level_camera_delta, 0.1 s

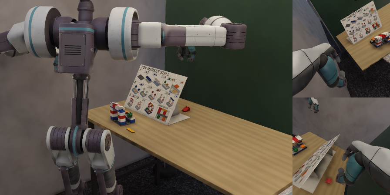R 241 501 2182, -9 99 -10, -67 2 74, 19, tips 24 31 133, 25 86 135, 9 54 93. L -509 584 2220, 4 99 -12, -83 -3 -55, 23, tips 24 -28 133, 25 -88 135, 8 -55 93. Base. Camera 826, 0 32 95, 100 0 0

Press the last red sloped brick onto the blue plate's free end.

R530537518500498499501t500500500i500500500m499500500 L500501500500500500501t500500500i500500500m500500500 B500500500
